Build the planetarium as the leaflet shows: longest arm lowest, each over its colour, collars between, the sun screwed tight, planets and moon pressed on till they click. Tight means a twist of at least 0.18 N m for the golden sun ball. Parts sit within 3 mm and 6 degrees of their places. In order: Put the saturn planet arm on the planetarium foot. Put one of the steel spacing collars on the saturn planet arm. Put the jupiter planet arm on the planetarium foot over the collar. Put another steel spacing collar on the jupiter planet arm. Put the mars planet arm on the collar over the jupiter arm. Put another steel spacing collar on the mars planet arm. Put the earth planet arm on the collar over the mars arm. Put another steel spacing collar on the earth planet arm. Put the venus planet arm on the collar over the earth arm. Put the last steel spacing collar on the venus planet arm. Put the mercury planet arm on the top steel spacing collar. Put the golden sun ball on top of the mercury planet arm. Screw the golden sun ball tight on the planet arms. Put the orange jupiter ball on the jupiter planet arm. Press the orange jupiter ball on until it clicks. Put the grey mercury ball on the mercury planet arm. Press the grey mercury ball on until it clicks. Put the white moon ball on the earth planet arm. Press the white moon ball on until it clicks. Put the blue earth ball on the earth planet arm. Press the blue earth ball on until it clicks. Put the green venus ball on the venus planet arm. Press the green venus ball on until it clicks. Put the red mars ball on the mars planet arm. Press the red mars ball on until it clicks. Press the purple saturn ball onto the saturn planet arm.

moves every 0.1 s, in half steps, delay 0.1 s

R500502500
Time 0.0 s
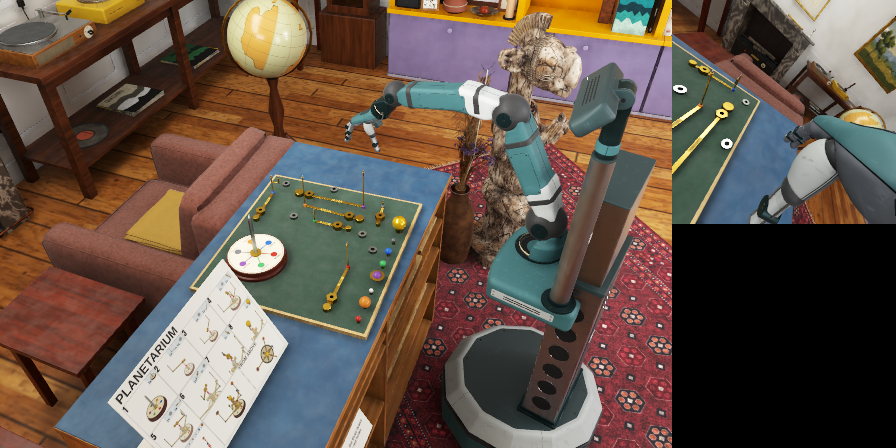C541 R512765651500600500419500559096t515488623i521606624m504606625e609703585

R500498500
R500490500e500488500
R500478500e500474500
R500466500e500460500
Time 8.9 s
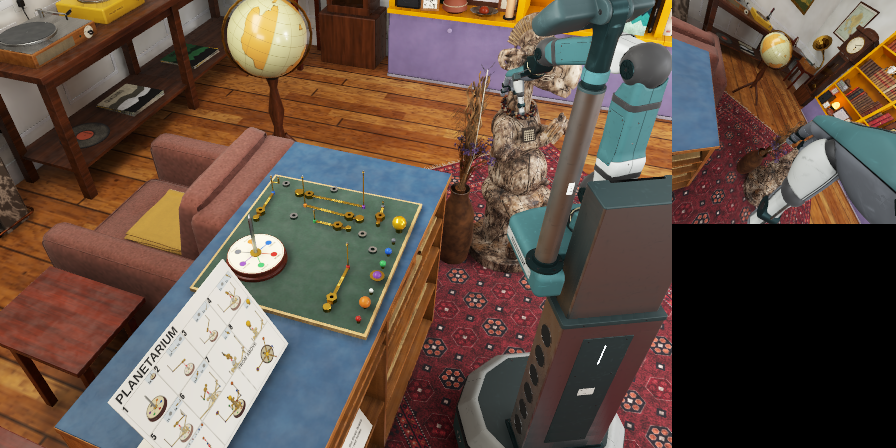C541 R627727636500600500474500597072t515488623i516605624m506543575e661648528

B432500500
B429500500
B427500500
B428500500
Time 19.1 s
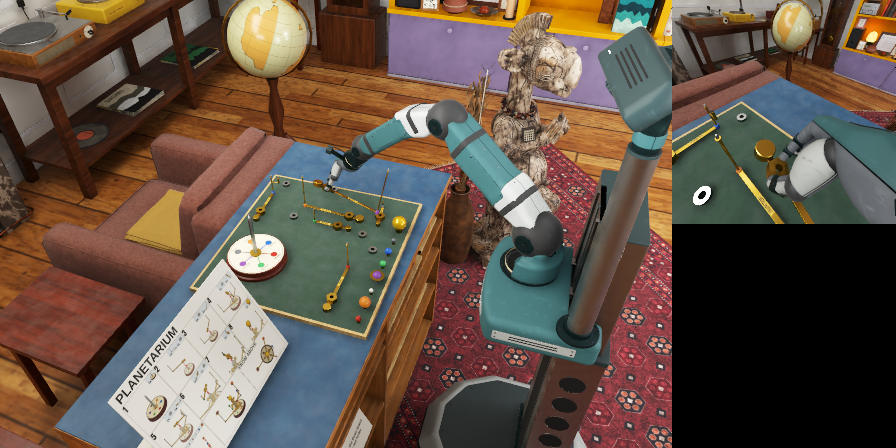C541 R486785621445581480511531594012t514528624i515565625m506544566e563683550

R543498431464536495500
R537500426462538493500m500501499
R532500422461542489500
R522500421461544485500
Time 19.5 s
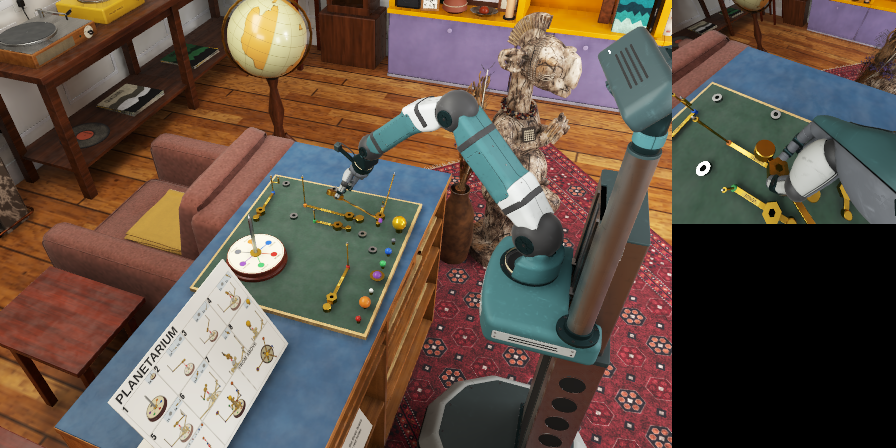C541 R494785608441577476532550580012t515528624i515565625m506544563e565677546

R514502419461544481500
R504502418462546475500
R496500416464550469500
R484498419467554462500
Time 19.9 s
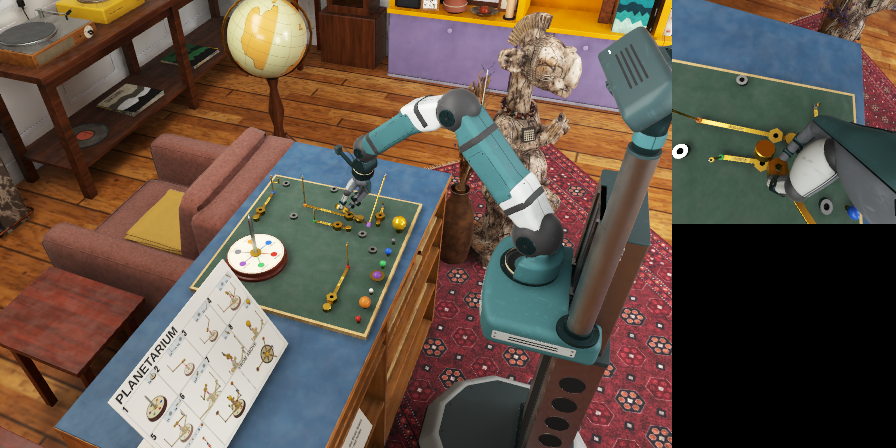C541 R497784590443578474564562545012t515528624i515565625m506545563e562674540

R476498422469556452500
R467500435476556444500
R464504449482552441500
R466514469488546441500
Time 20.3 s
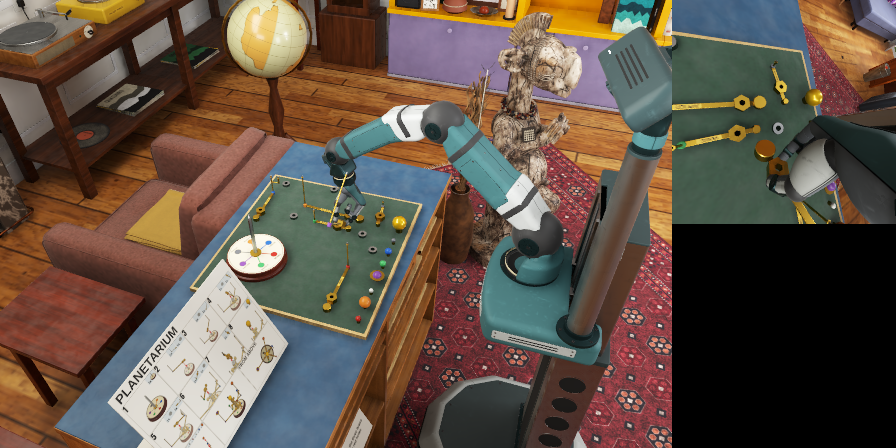C541 R492784575461589478592540503012t515528624i515565625m506545563e549687539

R471524486494540443500
R480538497497530454500
R488554501498520468500
R494558498499510482500
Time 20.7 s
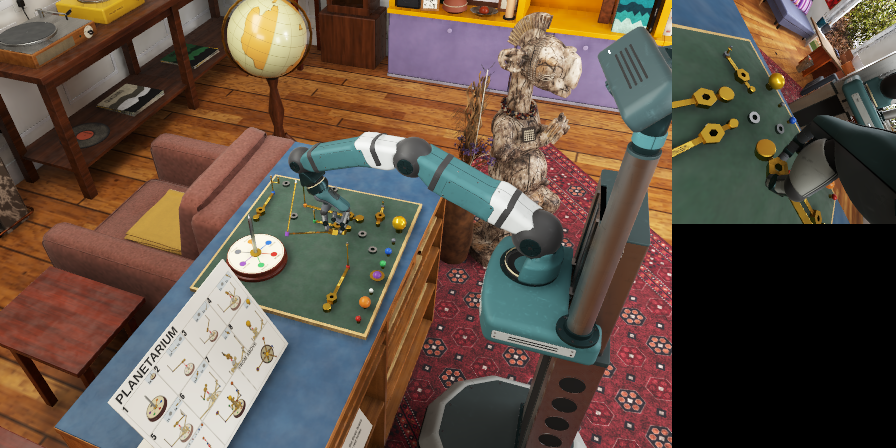C541 R488790572490597480597505477012t516528624i515565625m506545563e537715542

R497552492498502494500
R497542486500496500500
R497538486
R499530490
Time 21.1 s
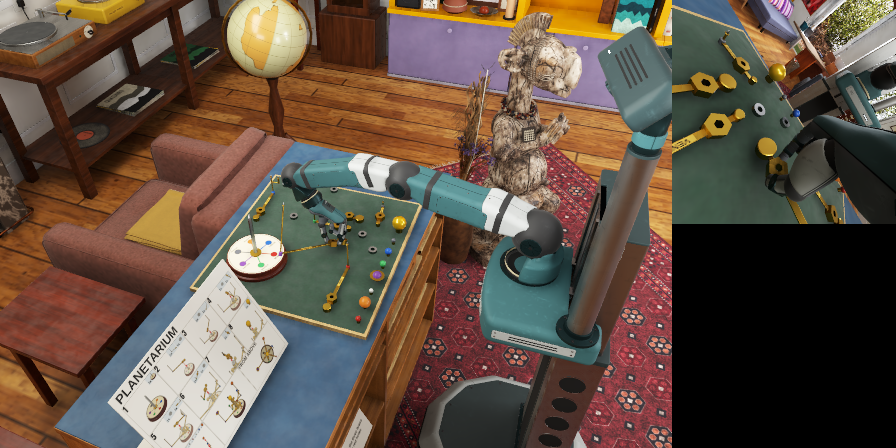C541 R487799570495598480597500475012t516528624i515565625m506545563e536723541

hold
hold
hold
Rt500518495
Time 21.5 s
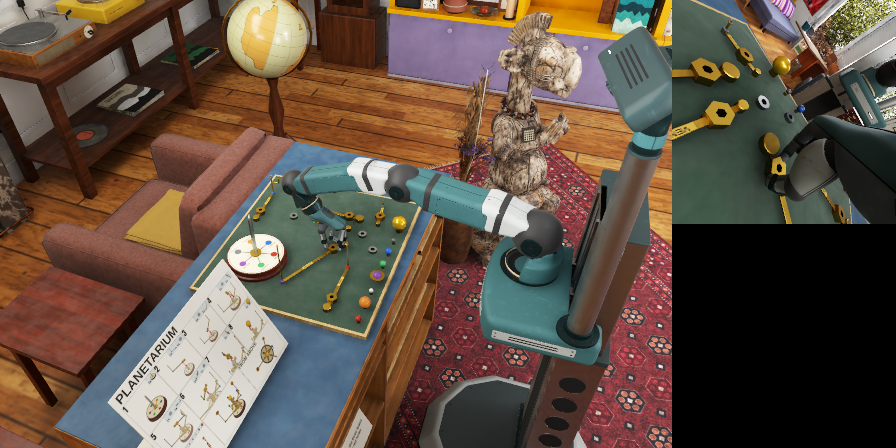C541 R487802569495598480597500476012t516528624i515565625m506545563e535724541

R500502500t500508498i501491498
Rt500499500i500501500
Rt500498500i500502500
Rt500496500i500504500
Rt499491500i500509500m500500502
Rt499491500i500509500m500500506
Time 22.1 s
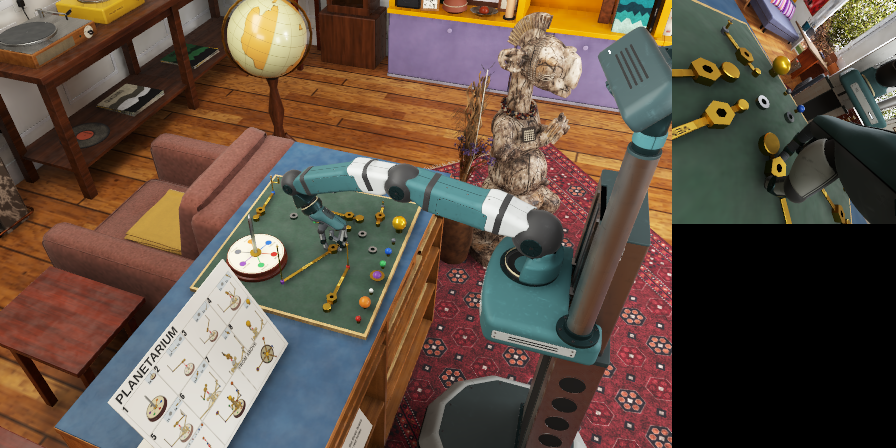C541 R487802568495598480597500476017t516525624i515568626m506545563e535724541

Rt499495500i500506500
Rm500500506
R500498502m500499505
R502484502i500499500m500499505
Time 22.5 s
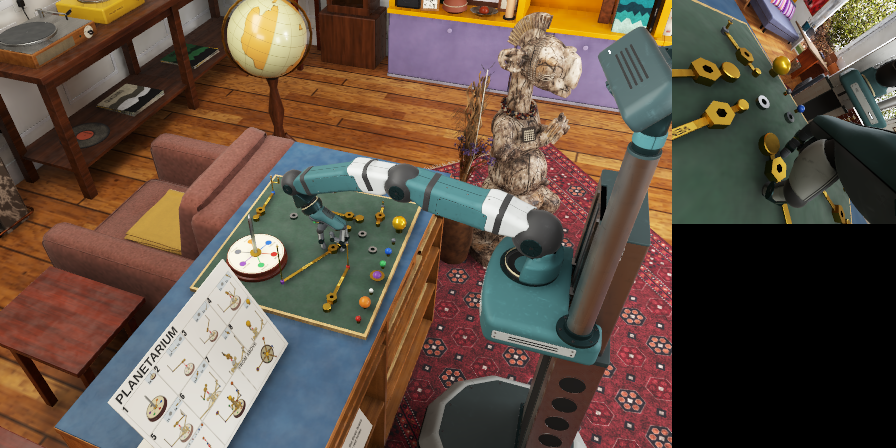C541 R487802569495598480597500476027t515518624i515576626m506544570e535724541

R506468502498496504500
R522448508495488518500
R537434513494476532500
R543422513493460548500
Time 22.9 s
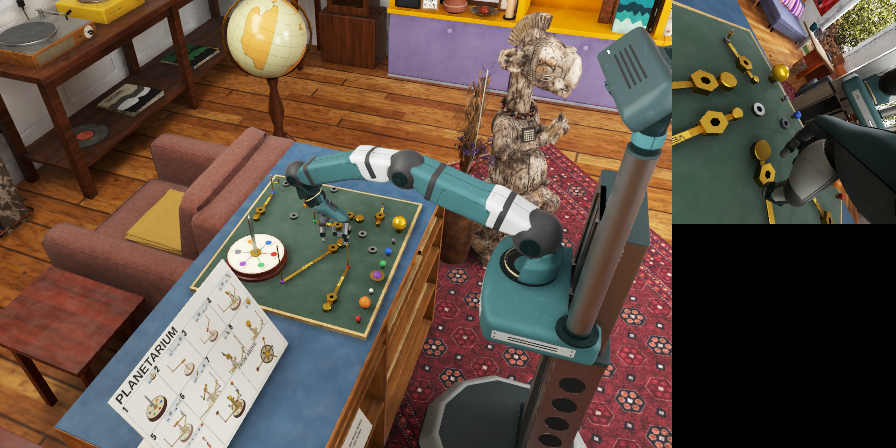C541 R489794570488597477598508481026t515518624i515575626m506543574e537714541

R535424511496442558500
R514436505500430560500
R494452498508424555500
R474472494514422551500
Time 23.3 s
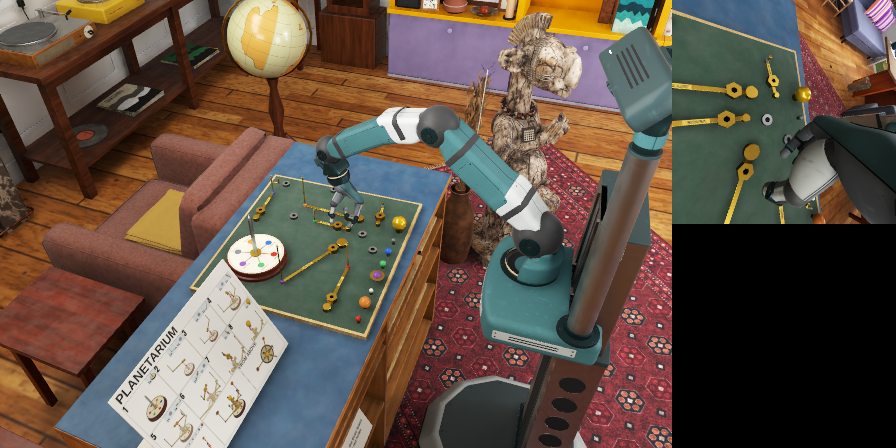C541 R494779571463586465586546522026t515518624i515575626m506543574e553682537

R465488491519420545500
R461504491525420542500
R463516489531420540500
R469530490537422539500
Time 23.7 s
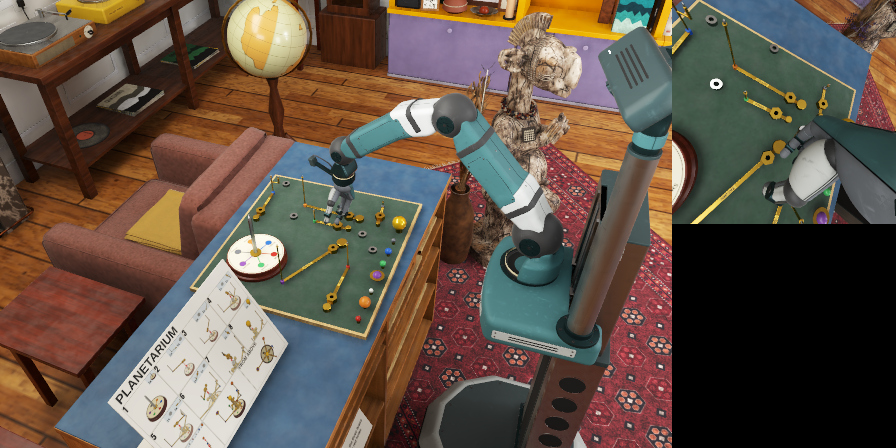C541 R486777569460579454535559573026t515518624i515575626m506543574e561670531

R477544490544424535500
R488558493552428534500
R500568494556434532500
R514568497554446526500
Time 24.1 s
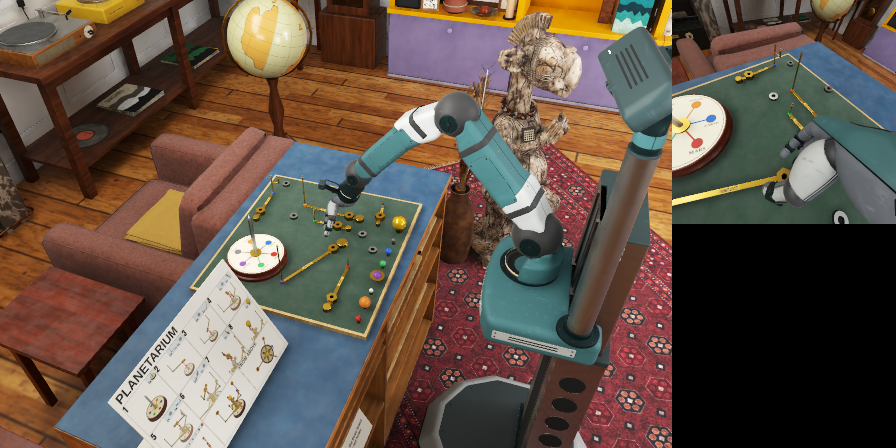C541 R483787568463585463479531593026t515518624i515575626m506543574e561670530

R522564500547460521500
R522556500537474515500
R516544501525484510500
R508536501
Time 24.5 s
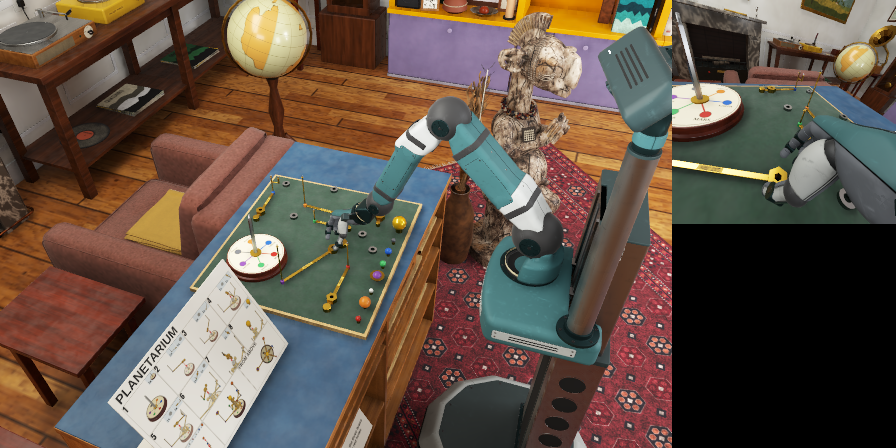C541 R487798568460589479456502590026t515518624i515575626m506543574e557675533

R504530500504498502500t500505500i500494500
R500520500
R500512500i500494500
Rt500504500i500493499
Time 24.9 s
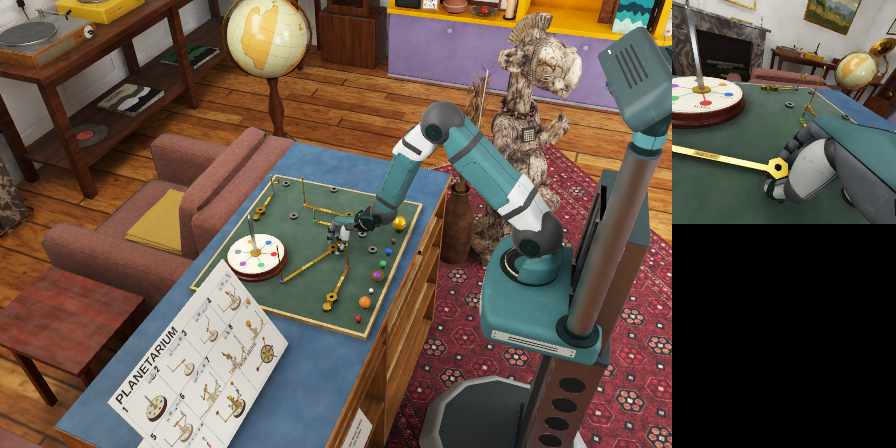C541 R487802568460589480456500590019t515522624i515570626m506543574e555678535

R500504500i500494500
Rt500503500i500499500
Rt499504500
Rt500503499i501494498
Rt501510498i502486497m500500498
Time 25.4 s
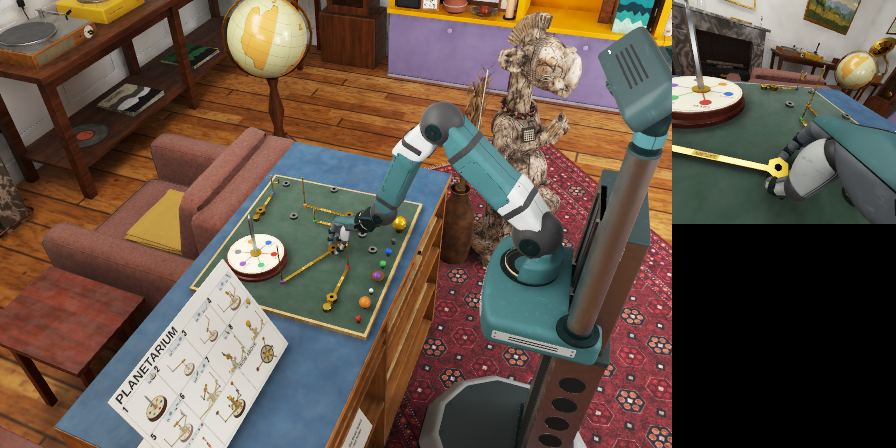C541 R487802568460589480456500590015t515525624i515568626m506543574e555678535

R500500500t501516496i503480494m500500497
R500488500t501518495i503480494m500500497
R500472500t501520494i503480493m500500497
R498454500t502520494m500500497
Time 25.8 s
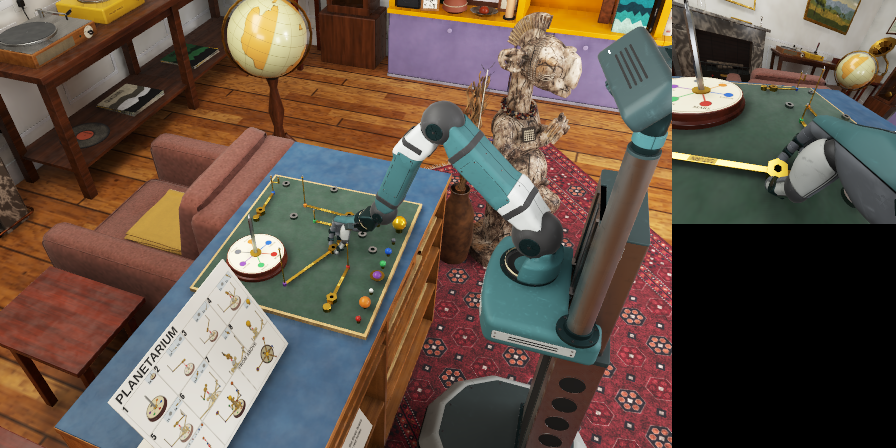C541 R487801569460589480456500590013t515526624i515564625m507544571e555677535

R496442500m500500497
R484430497500498500500m500500497
R474426496500496500500
R460428493500496500500t504520495m500500497
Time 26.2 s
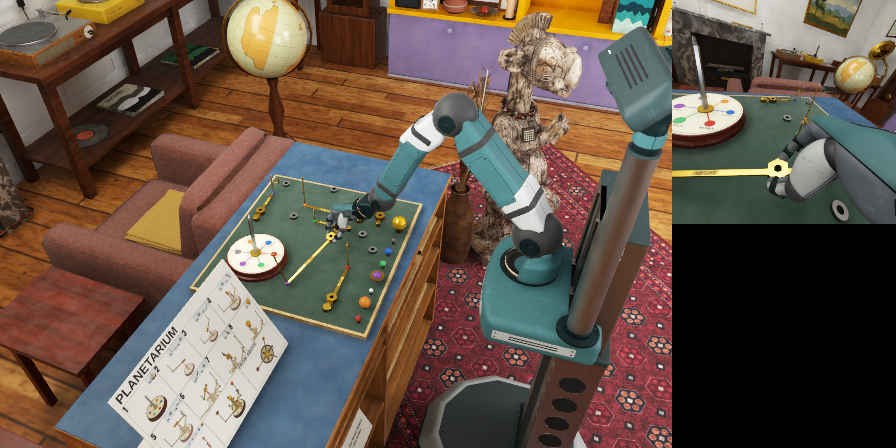C541 R485786568460589480454500589013t514526624i515564625m507544567e562668529

R452434493498494500500
R444438492500494500500m500500497
R441440490500494502500
R441444490500494502500
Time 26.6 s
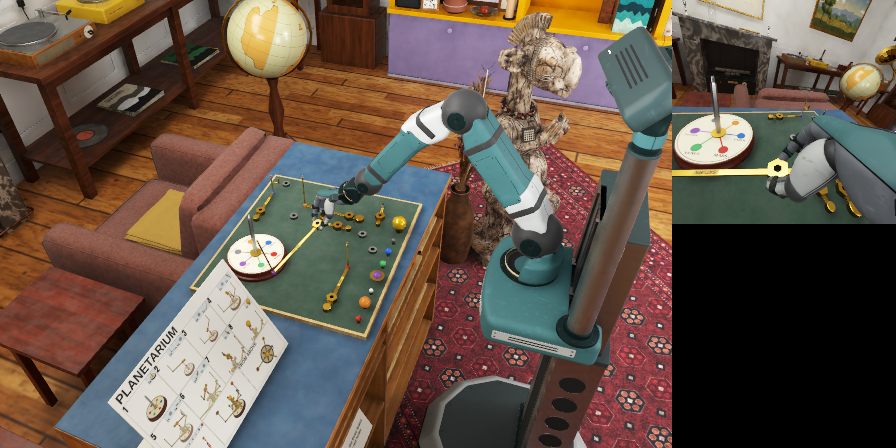C541 R475774567461589478451500587013t514526624i515564625m507544565e564665526

R439446488498494502500i503481494m500501499
R437446487498494502500
R435446489500494502500
R435448487500494502500
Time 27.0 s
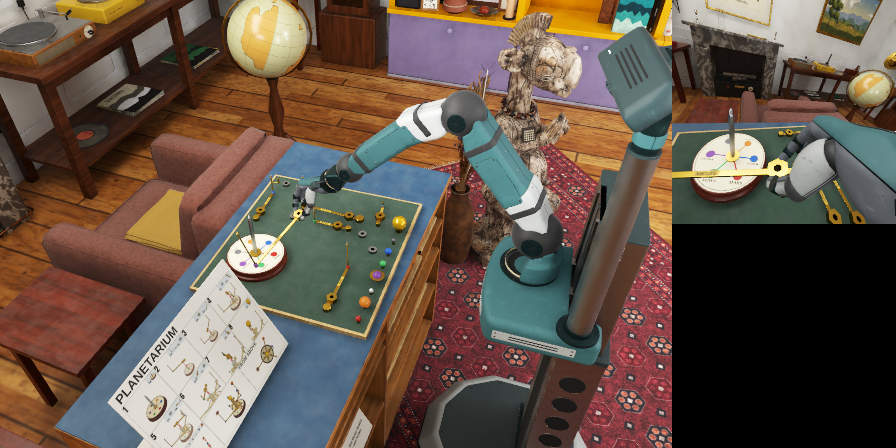C541 R463763565461589476448500585013t514527624i515564626m507545563e563665523

R435452487500494502500
R433456487498496504500
R429460489498496504500
R424472491498494502500
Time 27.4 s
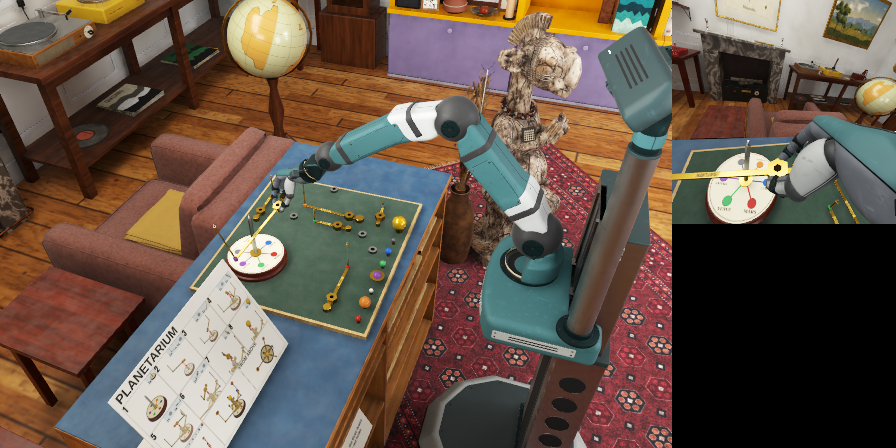C541 R447752563461588474444500583013t514527624i515564626m507545563e558669522

R422486490500494502500t504519494
R428506491
R442522494500496502500
R462528497500498502500
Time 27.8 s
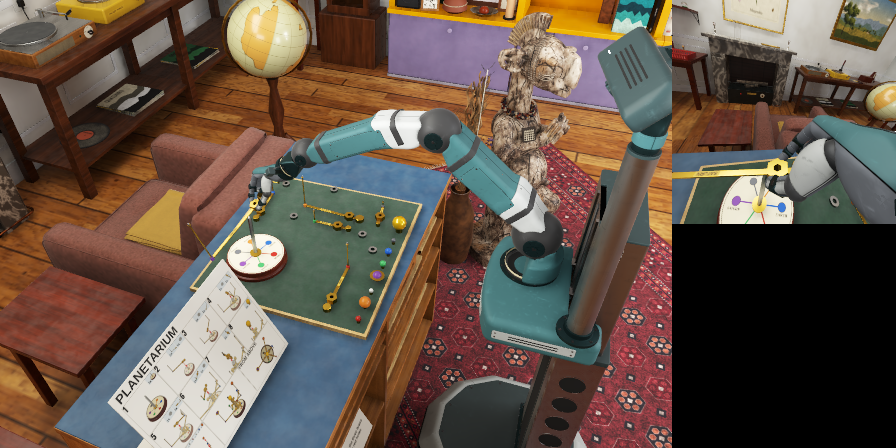C541 R433752561462588472441500581013t515527624i515565626m507545563e549678524

R480524499
R492512499
R498504500
hold
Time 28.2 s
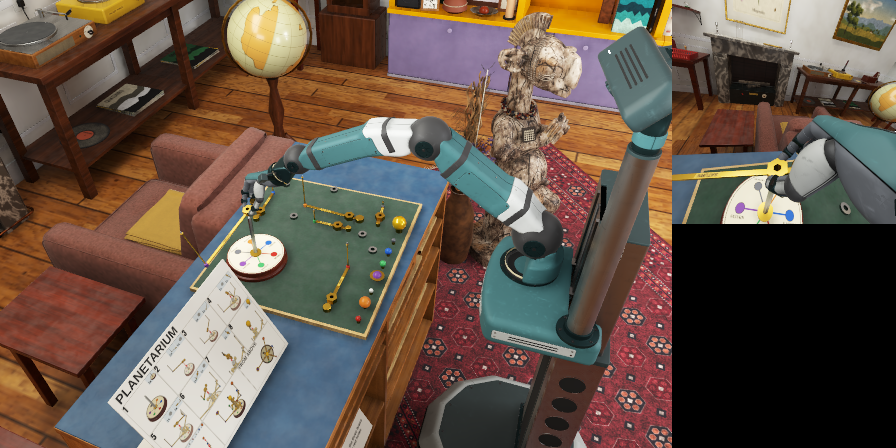C541 R430755561461588472441500581013t515527624i515565626m507545563e546681524

hold
R502504498493508510500
R504508498489516517500
R504512500489516517500
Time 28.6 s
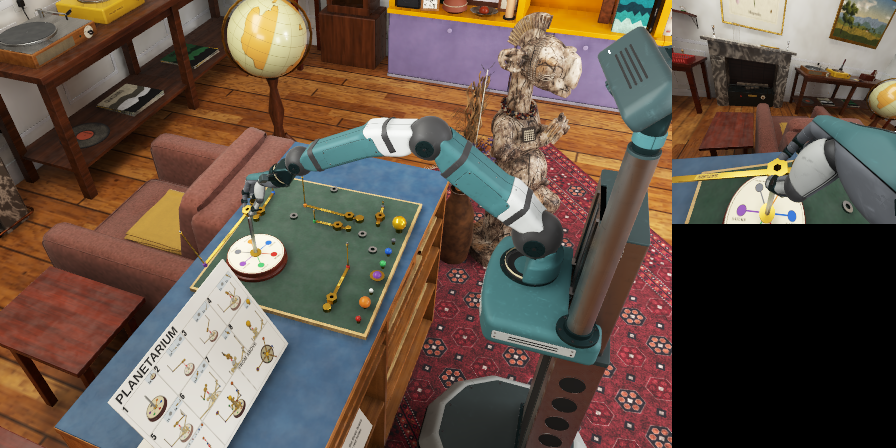C541 R430756561455584471446500584013t516527624i515565626m507545563e547680524

R504514500491512513500
R502518500
R502522500
R502526500
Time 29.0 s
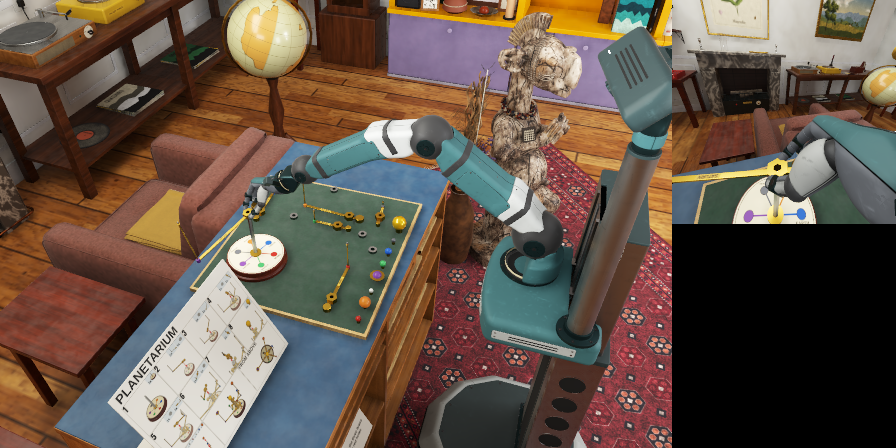C541 R430759561448580470450500587013t516527624i515565626m507545563e547680524

R502530500
R502536500
R502544500
R502556500
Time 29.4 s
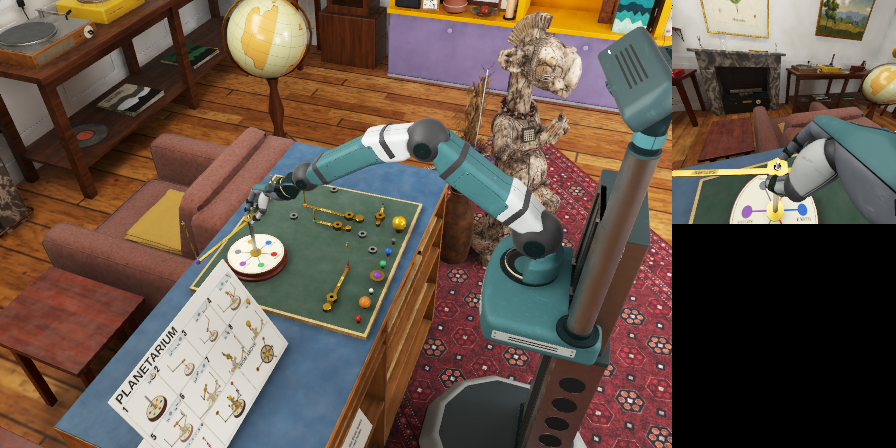C541 R430765561448580470450500587013t516527624i515565626m507545563e546682525

R500568500
R500572500500498498500
R500574500
R500572500
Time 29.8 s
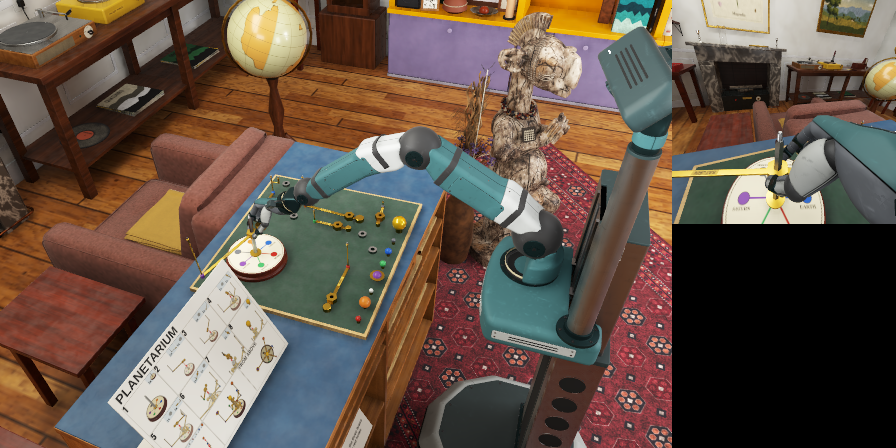C541 R430781561450581470450500586013t516527624i515565626m507545563e540691527

R500570500502498500500
R502560500
R502546500
R502526500
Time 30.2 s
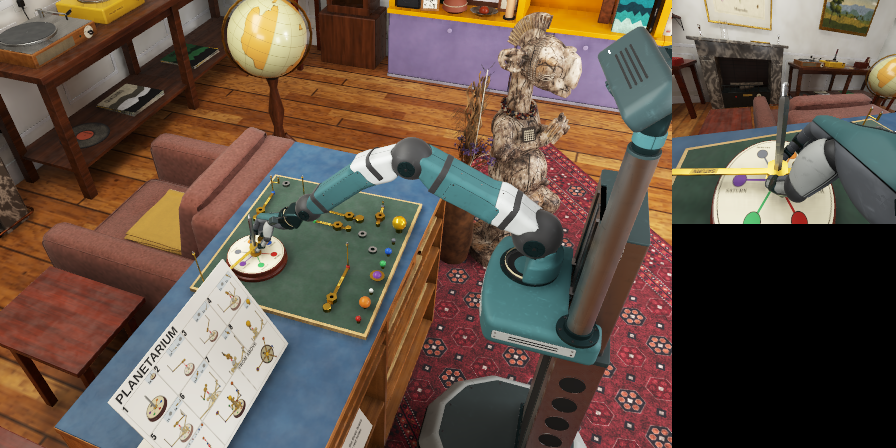C541 R430793561450581471449499586013t516527624i515565626m507545563e537698528

hold
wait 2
R500502500500500498500t501509498i501490497
Rt499500500i500500501
Rt500498500i500502500
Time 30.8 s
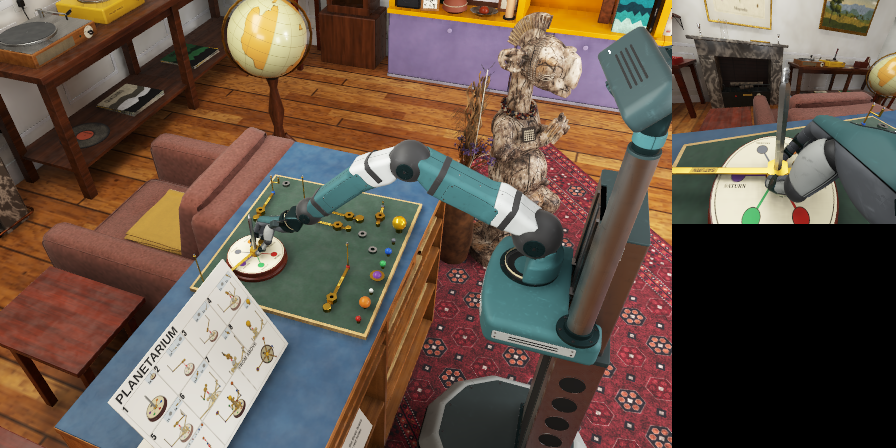C541 R430794561450582471449500586013t516527624i515565626m507545563e537699528

Rt500496500i500504500
Rt500494500i500507499m500500502
Rm500500506
Rt500499500i500503499m500498507
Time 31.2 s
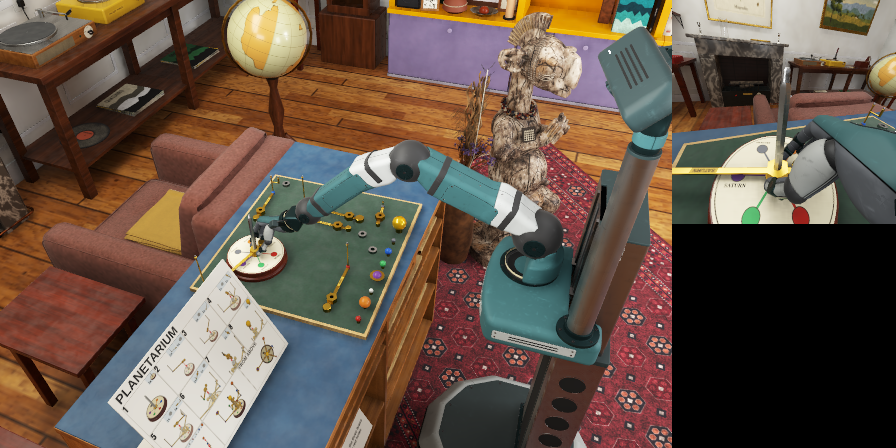C541 R430794561451582471449500586021t515522624i515571626m507545564e537699528

R500500500m499499507
R500494500t500501500m499500505
R500486500m500500504
R500484500
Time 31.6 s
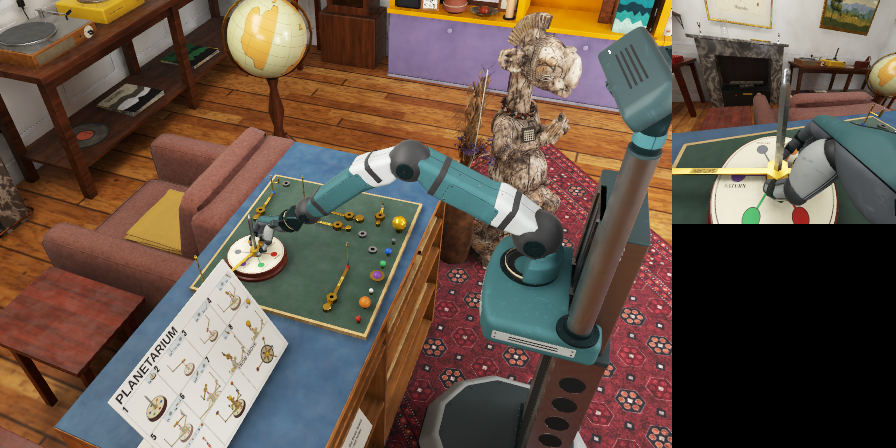C541 R430793561450582471449500586021t515522624i515572625m506543572e537698528

R502486500
R502494500
R500498500
hold
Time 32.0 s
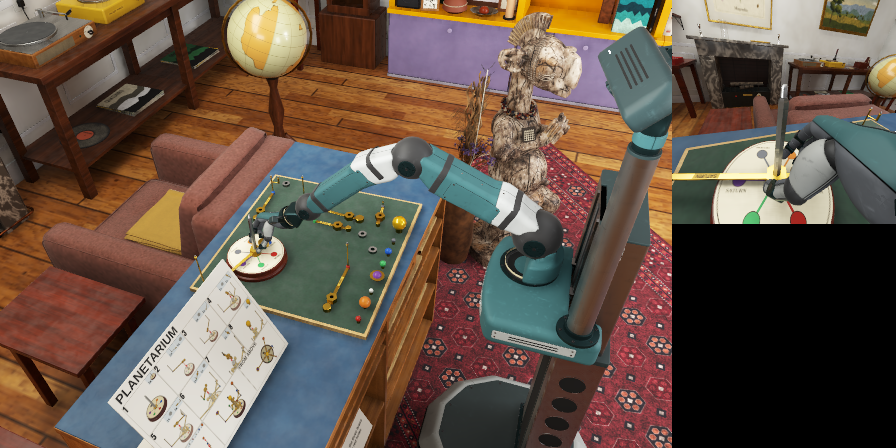C541 R430790561450582471449500586021t515521624i515573625m507543574e538696528

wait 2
Rt500497501i500504502
Rt500487502i500515502
Rt499475501i500523501
Rt500473499i500525498
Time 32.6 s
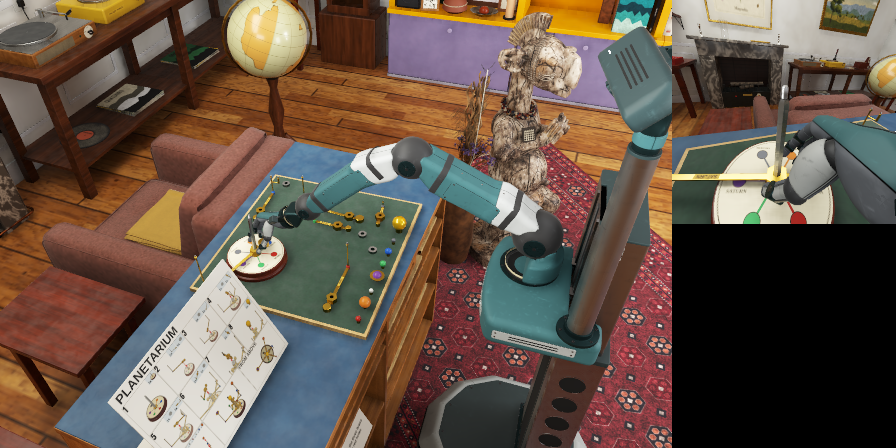C541 R430790561450582471449500586040t515510626i515586627m507543574e538696528

Rt500478497i501519497
Ri501511497
hold
hold
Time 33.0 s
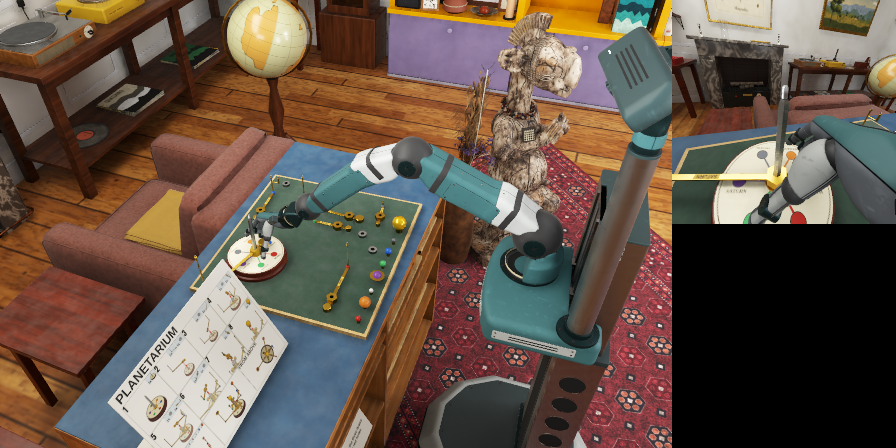C541 R430790561450582471449500586070t515489623i515604624m507543574e538696528

R518494505500502500500t500505501i500493501
R541486513500504500500t500515501i499487501
R571470523500508500500t500515500i499488501
R594460529500510500500t500513496i500493499
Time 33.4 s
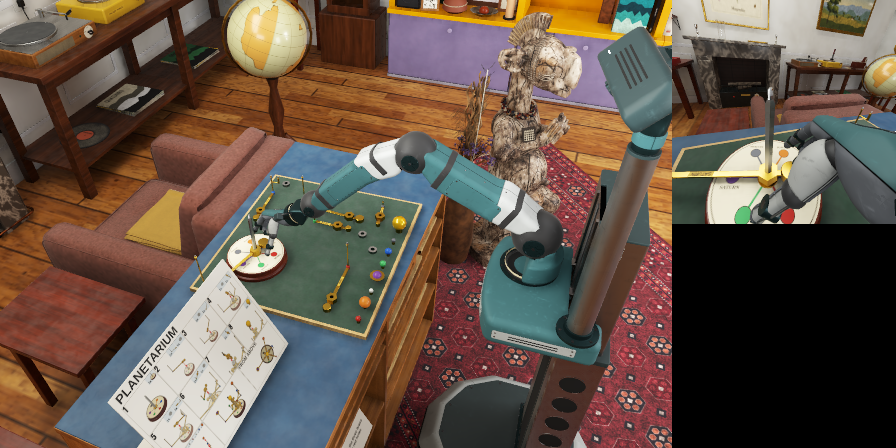C541 R435788563450582472450500587056t515497625i515594627m507543574e540693528

R610456532500512498500t500510490i500493490
R616458530500512498500t500512484i500491486
R620466529500512496500i501490483
R623474525500512496500t501511491i501491489
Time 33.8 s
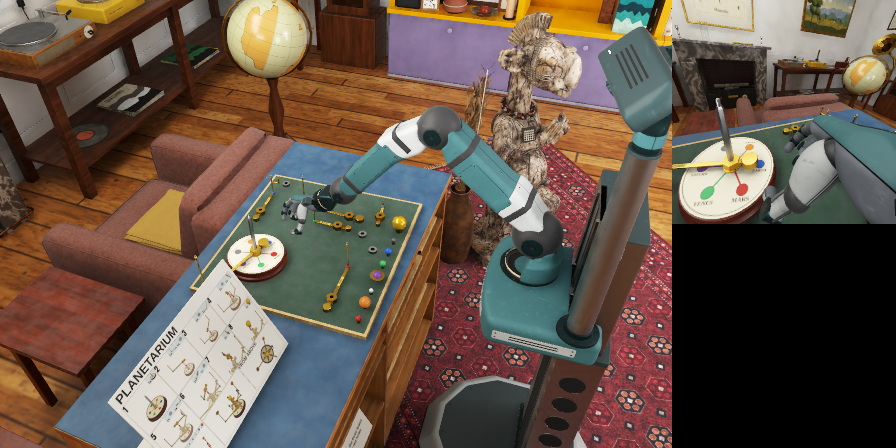C541 R461778570448582477459500591032t516515610i515580613m507543574e556673529

R625484519500512496500t500504496i501495495
R628496511500512496500i501497499
R628512503500512496500t500500499
R627528495500510496500t501504499i501496499m500500499
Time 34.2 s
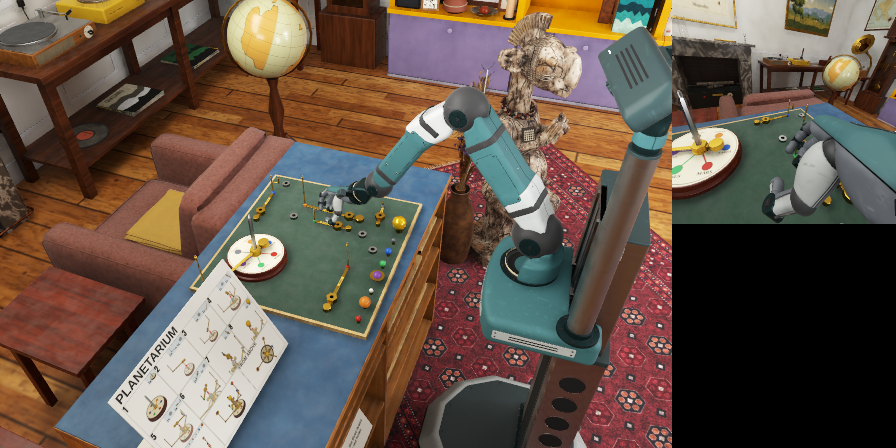C541 R487776572447583482467500594025t516519606i517575608m507543574e568664527

R621546487500510494500t500501500i500498499m500501500
R612562480500508496500t500505499i500494498m500500498
R590570476500506496500t500499500i500499500m500500501
R568572477t501504499i501495499m500500498
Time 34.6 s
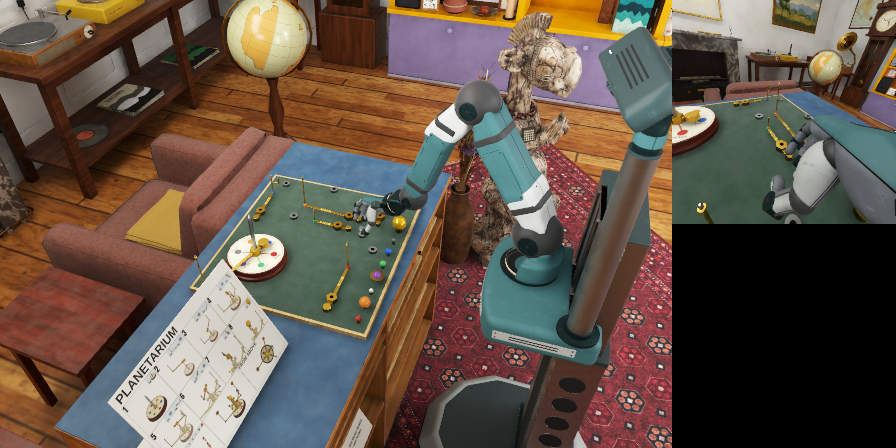C541 R508785569448584485473500596020t516522606i517571606m507543573e572662529

R543562483500502498500t500499501i500500501m500500501
R523546492i499502501
R508524497
R502510500t500499500
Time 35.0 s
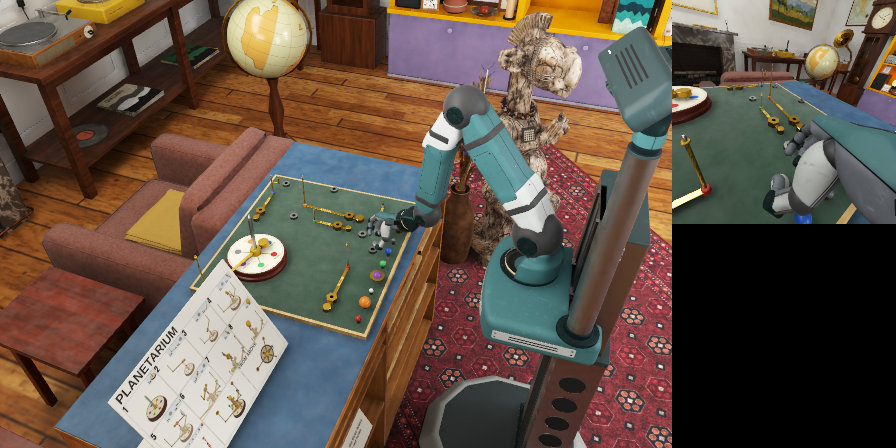C541 R516796566449585486474500597020t516522606i517571607m507543574e566669535

Ri500501500
hold
R500504500
R500514500
R500526500
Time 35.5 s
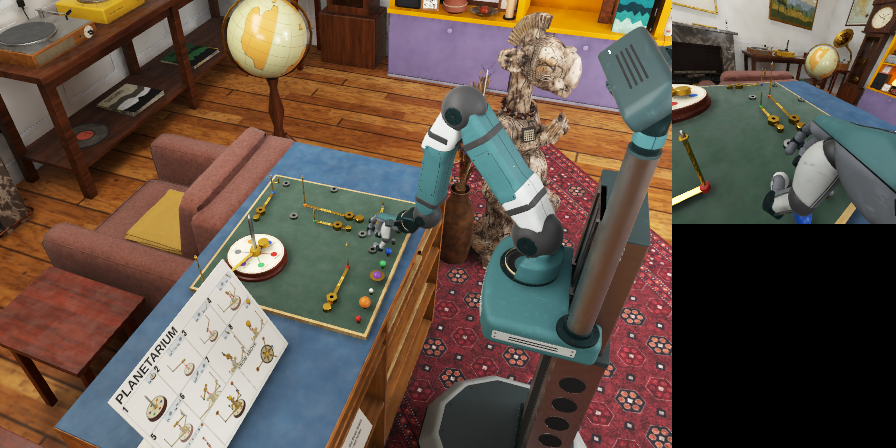C541 R516797566449585486474500597021t516522606i517572607m507543574e566669535

R500538500
R500542500
R500538500
R500528500t501505500i501495500
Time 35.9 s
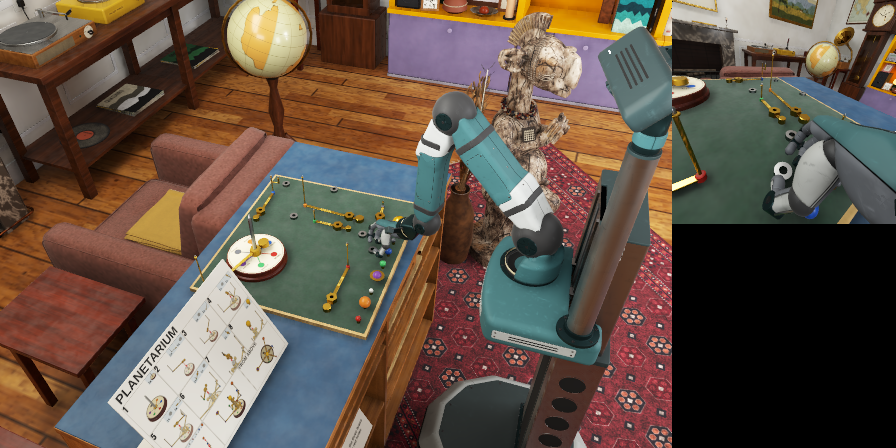C541 R516805566449585486474500597021t516522606i517572607m507543574e561676540

R500516500
R502510500
Ri500495500
Rt500501500i500495500
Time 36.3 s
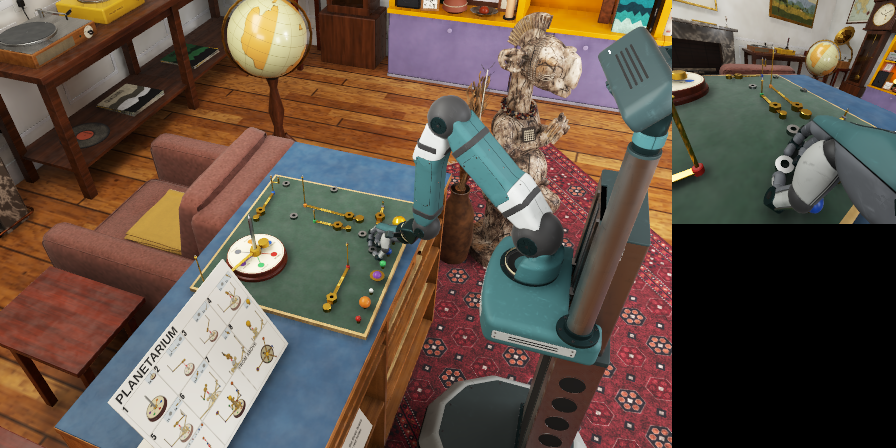C541 R516807566449585486474500597013t517527606i518567607m507543574e559678541

R500504500t500501500
Rt500498500i500499500
Rt500501499i500499499m500500499
Rt500503499i500497499m500500497
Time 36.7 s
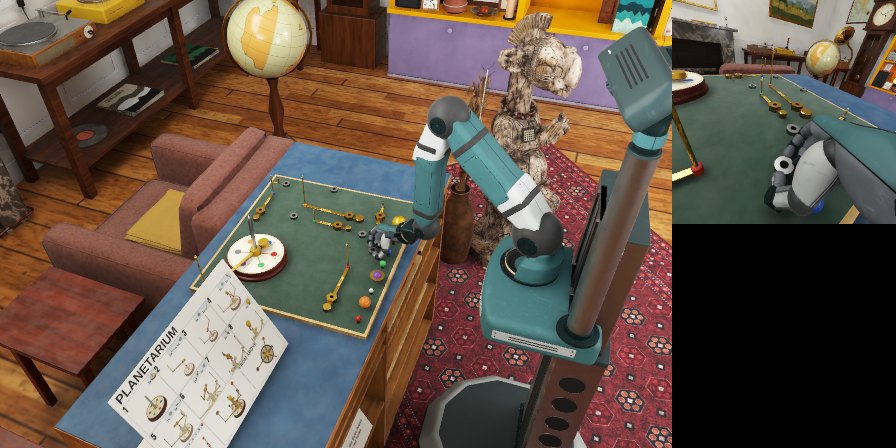C541 R516807566449585486474500597013t517526606i518564608m507543574e559678541

R500500500
R500490500t501504499i501496499m500500497
R496480500t501504499i501495498m500500497
R482470501500498500500m500500497
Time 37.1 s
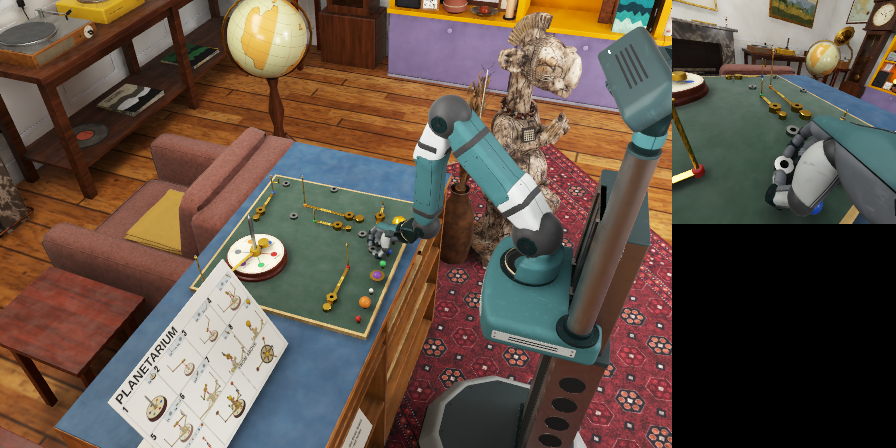C541 R515805566449585486474500597010t518528606i518564608m507543570e561676540

R466462502500494500500m500500497
R452454503500492500500t500503499m500500497
R444448502500492500500
R440446502500492500500m500500497
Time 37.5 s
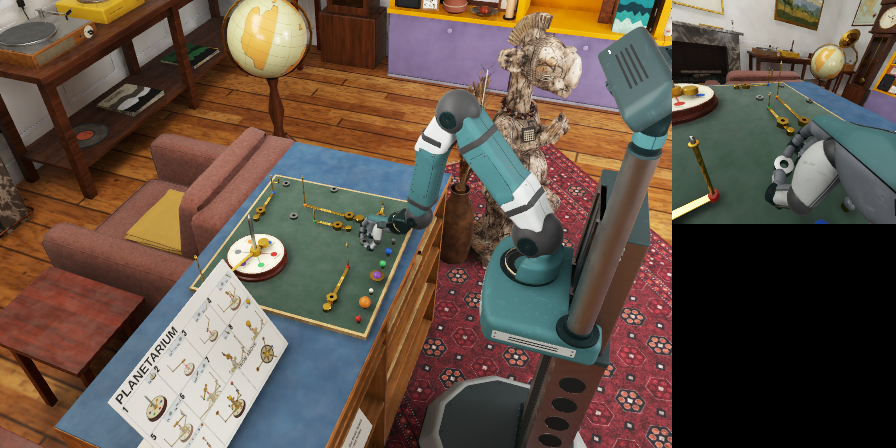C541 R506796566450585484470500595010t518529607i518564608m507543566e564669534

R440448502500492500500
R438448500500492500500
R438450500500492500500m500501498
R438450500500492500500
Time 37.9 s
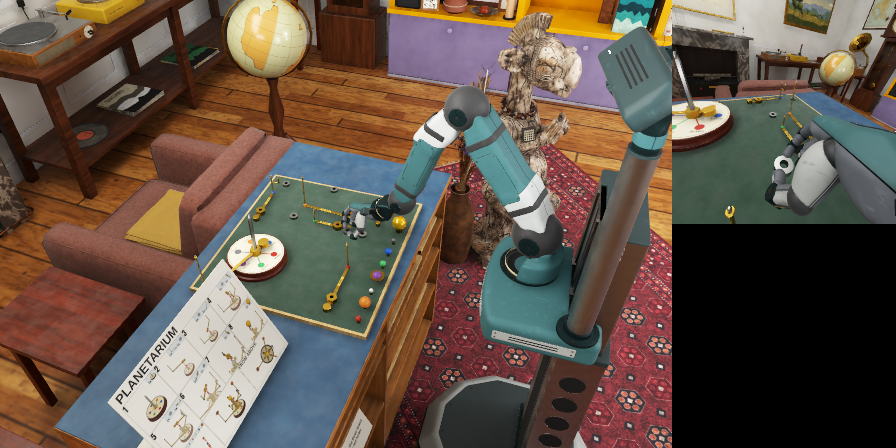C541 R494784567451585481464500593010t518529607i518564608m507544564e567665528

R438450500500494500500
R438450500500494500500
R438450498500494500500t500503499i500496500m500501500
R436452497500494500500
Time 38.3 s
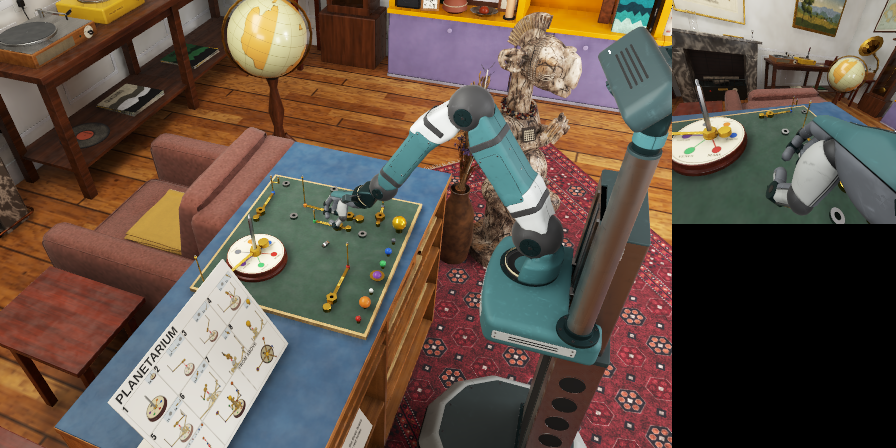C541 R481774567452585479460500592005t518531605i519559606m507545563e568663524

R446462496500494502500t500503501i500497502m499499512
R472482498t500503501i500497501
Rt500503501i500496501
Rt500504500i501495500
